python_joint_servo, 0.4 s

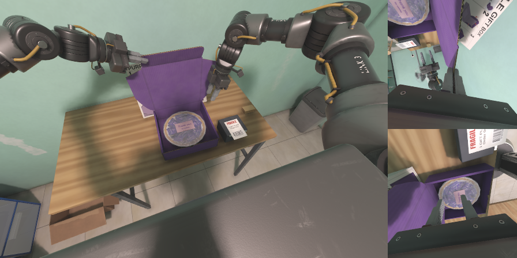R joints 97 38 -107 85 -66 16 50, 584 -271 224, 1 26 -96, -100 2 -1, 40. L joints 90 24 -83 80 -39 13 46, 671 -15 402, 26 -82 -50, 87 -2 49, 2. Torso joints 878. Base. Camera 116 -22 712, 53 -18 -83, -33 -95 0
right.servo_j([1.699, 0.672, -1.871, 1.492, -1.147, 0.288, 0.879])
right.gripper.move(0.040)
left.servo_j([1.572, 0.418, -1.440, 1.401, -0.679, 0.229, 0.804])
left.gripper.move(0.002)
torso.move(0.878)
base.move(0.000, 0.000, 0.000)

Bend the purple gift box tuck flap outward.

right.servo_j([1.754, 0.745, -1.955, 1.085, -1.126, 0.757, 0.490])
left.servo_j([1.399, 0.537, -1.473, 1.699, -0.309, -0.141, 0.350])
left.gripper.move(0.000)
torso.move(0.881)
